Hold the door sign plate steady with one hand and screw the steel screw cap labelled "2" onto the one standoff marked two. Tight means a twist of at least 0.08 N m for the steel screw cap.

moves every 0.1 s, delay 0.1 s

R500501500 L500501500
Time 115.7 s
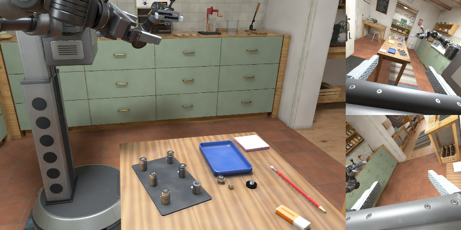C523 R485522439565529570559538429110e374514409 L498522595510507401401488489110e446557686

R500498500 L500498500
R500491500e500490500 L500491500e501489500
R500483501e500481500 L500483500e501480500
R499477501e500476500 L499476500e501474500
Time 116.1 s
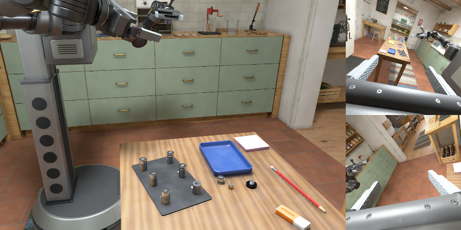C523 R485519439565529570559538429110e374513409 L498519595510507401401488489110e446556685

R499475500e500475500 L499475501e502473500
R500475500e501475500 L500475501e502474500
R500481500e500477500 L500481500e500477500
R500490500e500484500 L500490500e499485500
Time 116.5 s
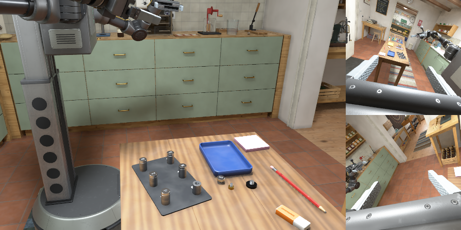C523 R485508439565529570559538429110e374503409 L498509595510507401401488489110e447546686

L500497500
hold
hold
hold
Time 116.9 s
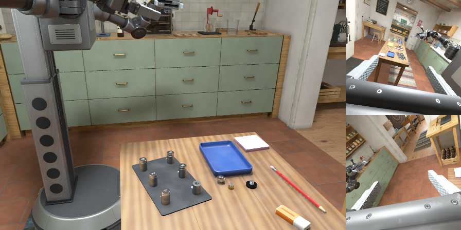C523 R485507439565529570559538429110e374499409 L498507595510507401401488489110e446542686

hold
R502507496500504502460 L501506495499499503460
R505515491499508505460 L503512490498498507460
R508523485498511508460 L505519484497498510460
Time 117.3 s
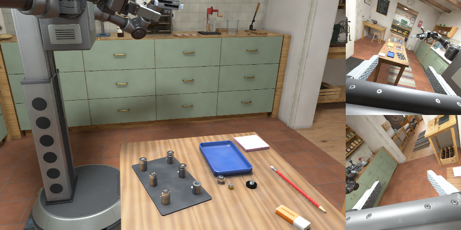C523 R486508438567530568556539427099e374499409 L498508594511506401402486488110e446543685

R510527481498514510460 L506523481496497513460
R511529479498516511463 L507525478495496514460
R510530479498516512500 L507526478495496515460
R510531479498516512500 L507527477495496515466
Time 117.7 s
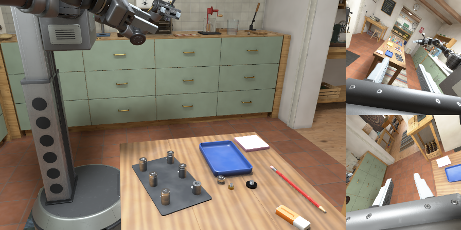C523 R490519430574542553535544417042e374497410 L500517586514503401407467486057e446551679

R510531479498516511500 L508526478495496515500
R509531479497516511500 L508527477495496515500
R509531478497517512500 L508527477495496515500
R509530479498517512500e515495495 L507527477495496516500
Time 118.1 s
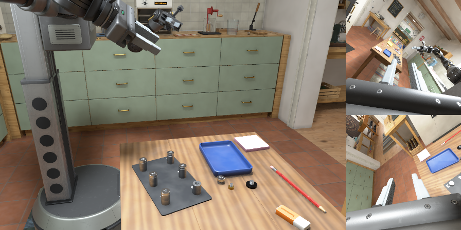C523 R494531422576556535508545411040e377493409 L504528576519499402417447484030e444561671

R508530479498516511500e518497495 L508527478495496516500
R508530478497516511500e520495495 L508528477495496515500
R508530479497516511500e522496494 L508527477495496515500
R508531480498516512500e527495494 L507527477495496515500
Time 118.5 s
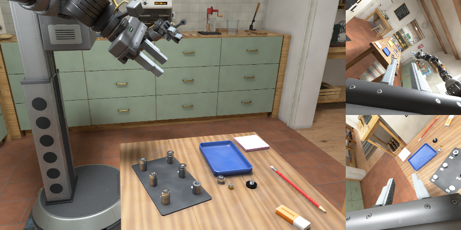C523 R497543413571568516481541411040e384492407 L507539567525497403431429485030e442569662

R508530479498517512500e529497494 L508527478495496515500
R507531479498517512500 L508528478495496516500
R507529480497516511500 L508527477495496516500
R506530479497516511500 L507527477495496515500
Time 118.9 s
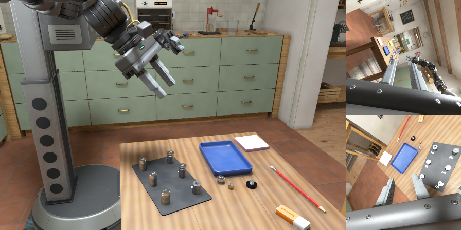C523 R500555404561579499454534418040e395491404 L510549558531496405449415487030e439576652

R506530479498516512500 L507528477495496515500
R506530480498517512500 L508528478495496515500
R507529480497516512500 L508528478496496515500
R506529480497516511500 L508528478496496515500
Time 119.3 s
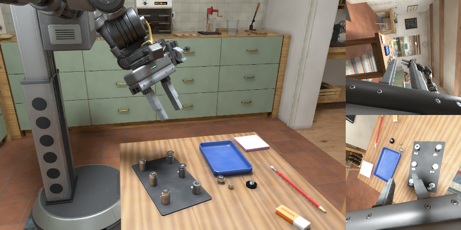C523 R503567396545588484432522430040e410493403 L514560548536496407469405492030e436581642

R506529481498516511500 L507527477495496515500
R505527482498516511500 L507525479495496515500e493507472
R505526483498515511500 L506523481496496513500
R504521486498512509500 L506519485497497511500
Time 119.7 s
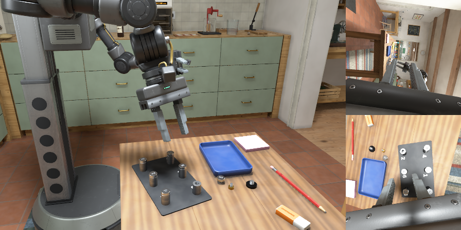C523 R505579388526593473416508446040e427500404 L517571539542498409490400498030e433585631

R503516490498509506500 L504515489498498508500
R501508495499505503500 L501508495
hold
L500501501
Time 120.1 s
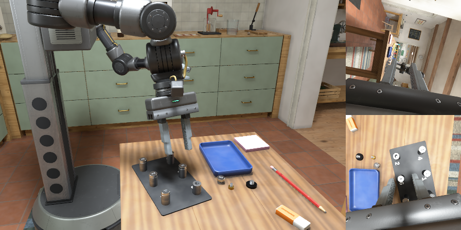C523 R506584384515594470410501456040e437506406 L518575535544500410500400500030e432586625

hold
hold
L500501500
R500501500
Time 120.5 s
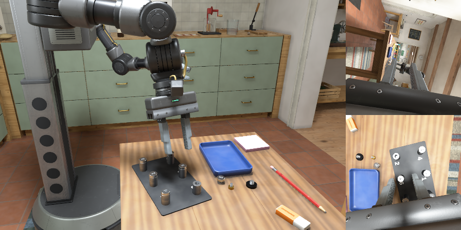C523 R507584384516594470410501456040e437506406 L518575535544500410500400500030e432586625

R500501500
L500502501
hold
L500502500
hold
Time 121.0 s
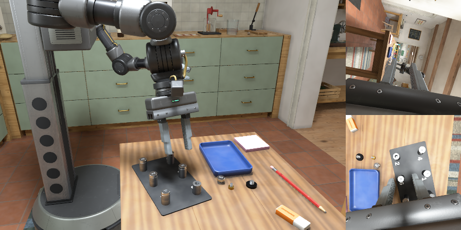C523 R507584384516594470410501456040e437506406 L518576535544500410499400500030e432586625

hold
R502514503499500501500
R504527505
R506534506
R505532504
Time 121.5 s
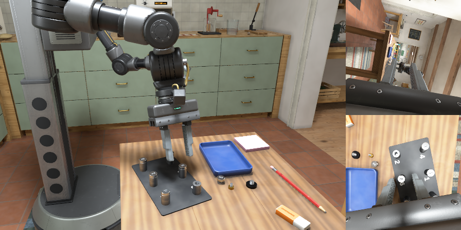C523 R508591386515594469410499456040e439508407 L518576535544500410499400500030e432586625

R504527502
R502521498
R502511498
hold
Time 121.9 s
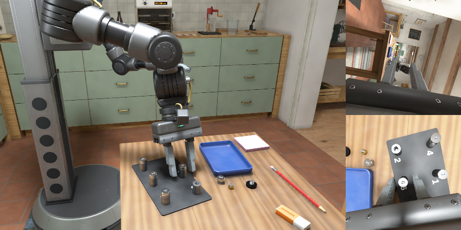C523 R509601386515594469410499456040e443512409 L518576535544500410499400500030e432586625

R500501500
R499500500500500500460
hold
hold
R500501500
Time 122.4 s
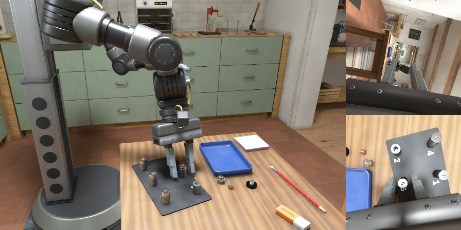C523 R509601386515594469410499456029e443513409 L518576535544500410499400500030e432586625

hold
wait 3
R500488500
R501473501
R502460507
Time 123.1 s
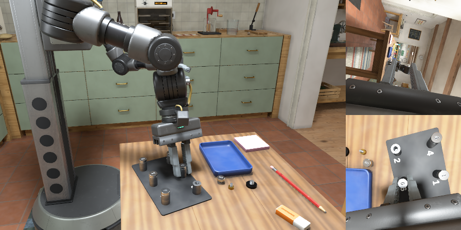C523 R509600386515594469410500455019e443512409 L518576535544500410500400500030e432586625

R503457518
R508467534 L499500502
R512481546
R513493548e521499508 Le500499500
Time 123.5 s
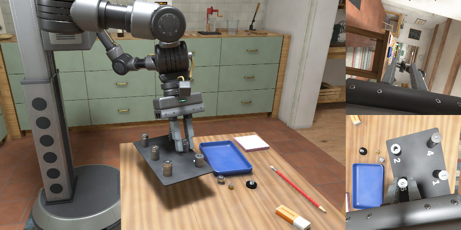C523 R511585392515594469410500456019e442509408 L518576535544500410499400500030e432586625

R511496541e521492508
R510495537e522486508
R509495542e526484512 Le500499500
R512494550e532481517 Le500502500
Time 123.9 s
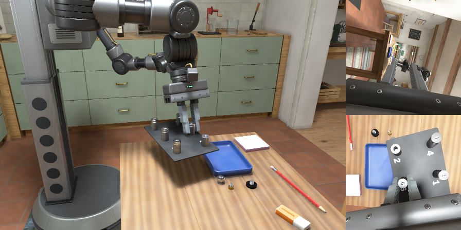C523 R516583409515594469410500456019e450507412 L518576535544500410500400500030e432585625

R515494556e537479522 Le501502500
R515493558e539478526
R514493558e541479531
R514493558e541477535
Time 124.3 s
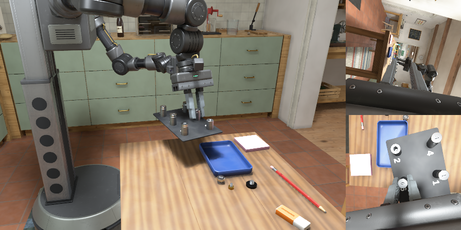C523 R521581430515594469410500456019e464499420 L518576535544500410500400500030e432586625

R514494558e540473540
R514494557e539471546
R514494556e536472549
R515493557e532477549
